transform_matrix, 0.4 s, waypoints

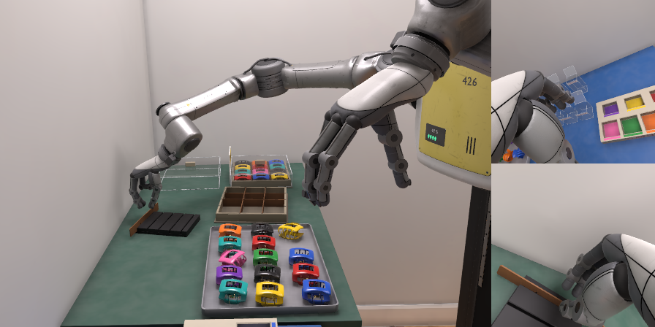R 717 -501 64, 5 -5 -100, 82 -57 7, 13, tips 16 36 134, 26 65 135, 7 65 135, -11 43 71. L 568 317 365, 0 0 -100, -100 0 0, 104, tips 9 10 133, 25 -112 135, 7 -113 135, -11 -113 131. Base. Camera 887 803 566, -32 -90 -29, -94 34 -2
right matrix: 0.573 0.818 0.049 0.717 0.820 -0.571 -0.045 -0.501 -0.009 0.066 -0.998 0.064; gripper: 0.013; thumb: 0.016 0.036 0.134; index: 0.026 0.065 0.135; middle: 0.007 0.065 0.135; ring: -0.011 0.043 0.071
left matrix: 0.000 -1.000 -0.002 0.568 -1.000 0.000 0.000 0.317 0.000 0.002 -1.000 0.365; gripper: 0.104; thumb: 0.009 0.010 0.133; index: 0.025 -0.112 0.135; middle: 0.007 -0.113 0.135; ring: -0.011 -0.113 0.131
base: 0.000 0.000 0.000

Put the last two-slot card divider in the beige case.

right matrix: 0.539 0.839 0.069 0.724 0.842 -0.538 -0.044 -0.501 0.001 0.082 -0.997 0.063; gripper: 0.012; ring: -0.011 0.044 0.070
left matrix: 0.000 -1.000 -0.002 0.567 -1.000 0.000 -0.001 0.317 0.001 0.002 -1.000 0.365
